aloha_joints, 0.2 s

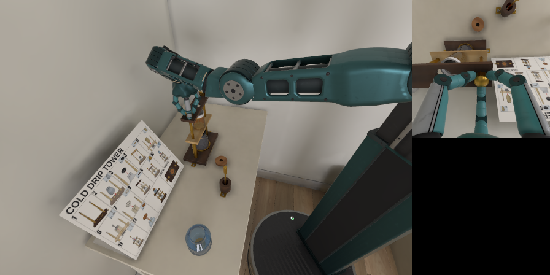R joints 47 67 34 -40 -111 -82, 416 -462 1013, 0 1 -100, 92 40 0, 23, tips 0 -20 151, 18 10 152, -16 9 152. Torso joints 698. Base. Camera 495 161 1474, -16 -70 -70, -96 28 -7
[0.824, 1.166, 0.588, -0.704, -1.932, -1.433, 0.15, 0.000, -0.020, 0.151, 0.018, 0.010, 0.152, -0.016, 0.009, 0.152, 0.698, 0.000, 0.000, 0.000]

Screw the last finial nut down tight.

[0.816, 1.031, 0.895, -0.734, -1.859, -1.789, 0.16, 0.000, -0.021, 0.151, 0.018, 0.010, 0.151, -0.016, 0.009, 0.152, 0.698, 0.000, 0.000, 0.000]
